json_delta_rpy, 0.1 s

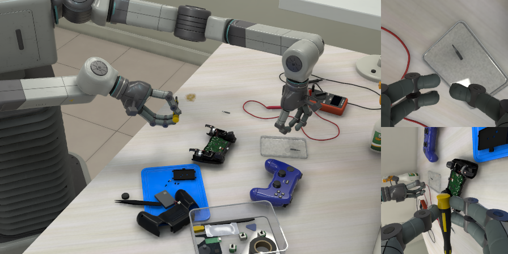R 492 424 876, 34 80 -50, -15 -48 -86, 10, tips 0 -13 144, 12 13 146, -12 14 146. L 570 752 793, 3 1 -100, 33 -94 0, 10, tips 0 14 129, 12 -13 131, -12 -13 131. Camera 1587 58 1738, -74 28 -62, 35 94 1

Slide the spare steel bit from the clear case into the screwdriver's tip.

{"right": {"grip": 0.00}, "left": {"position": {"x": 1.2, "y": 0.5, "z": 0.0}, "rotation": {"roll": -0.4, "pitch": -0.3, "yaw": 8.9}}}
